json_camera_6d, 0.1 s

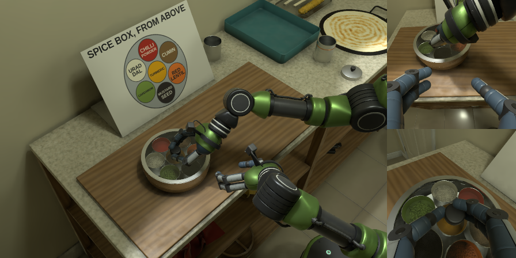R -52 64 1131, -78 33 53, -5 -87 48, 17, tips 0 -17 144, 12 10 144, -12 24 148. L 102 112 1023, -54 1 84, 77 -40 50, 62, tips 0 40 145, 12 -38 147, -12 -40 147. Camera 990, -1 -65 -76
{"right": {"position": [-0.052, 0.064, 1.131], "rotation": [-0.624, -0.350, -0.699, -0.049, -0.875, 0.482], "gripper": 0.017, "thumb": [0.000, -0.017, 0.144], "index": [0.012, 0.010, 0.144], "middle": [-0.012, 0.024, 0.148]}, "left": {"position": [0.102, 0.112, 1.023], "rotation": [-0.340, -0.917, -0.210, 0.768, -0.400, 0.500], "gripper": 0.062, "thumb": [0.000, 0.040, 0.145], "index": [0.012, -0.038, 0.147], "middle": [-0.012, -0.040, 0.147]}}

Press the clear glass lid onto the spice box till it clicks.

{"right": {"position": [-0.049, 0.075, 1.145], "rotation": [-0.642, -0.343, -0.686, -0.055, -0.872, 0.487], "gripper": 0.002, "thumb": [0.000, -0.005, 0.140], "index": [0.012, 0.006, 0.143], "middle": [-0.012, 0.005, 0.143]}, "left": {"position": [0.101, 0.112, 1.024], "rotation": [-0.341, -0.917, -0.209, 0.769, -0.400, 0.499], "gripper": 0.062, "thumb": [0.000, 0.039, 0.145], "index": [0.012, -0.038, 0.147], "middle": [-0.012, -0.039, 0.147]}}
